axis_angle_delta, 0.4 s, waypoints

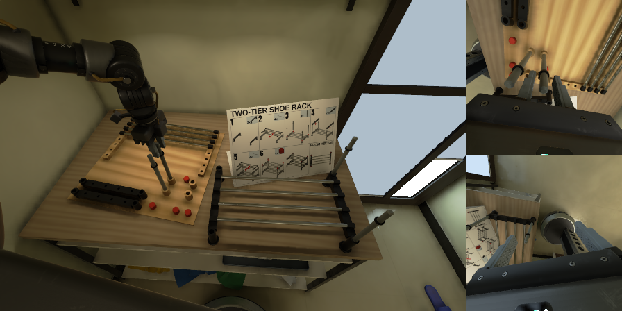R 383 -419 394, 0 0 -100, -84 -54 0, 110. L 521 357 202, 0 0 -100, 100 -1 0, 33. Head 13 49. Camera 127 18 706, 64 14 -76, 22 -98 0

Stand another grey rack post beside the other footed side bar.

right position: -0.1 -0.1 0.0
left position: -0.1 -0.1 -0.4; rotation: 0.02 -0.98 -0.18 0.2
